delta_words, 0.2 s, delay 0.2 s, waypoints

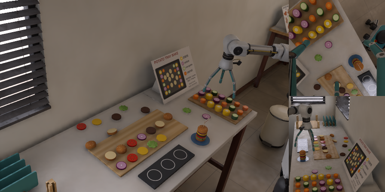R 516 867 1473, 0 100 0, -27 0 -96, 175, tips 0 -96 200, 83 48 200, -83 48 200. Base. Camera 1113, 5 54 84, 100 -9 0

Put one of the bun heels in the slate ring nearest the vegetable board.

R down 39 tipaway 0 B500500500
